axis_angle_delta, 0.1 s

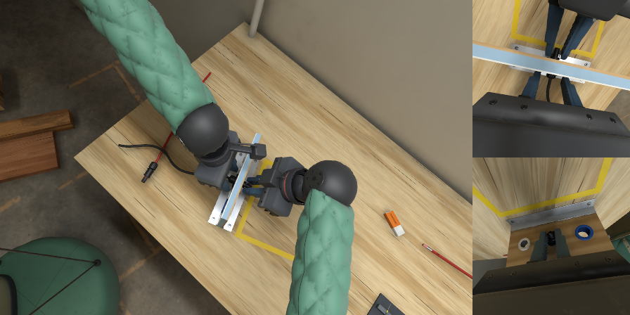R 761 131 67, -43 31 -85, -58 -81 -1, 16. L 717 162 67, 28 -20 -94, -58 -81 0, 40. Camera 605 -6 717, 20 30 -93, 96 -24 13

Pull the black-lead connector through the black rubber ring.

right position: 0.1 -0.2 0.0; gripper: 0.0
left position: -0.1 0.1 0.2; rotation: -0.23 -0.60 -0.77 0.1
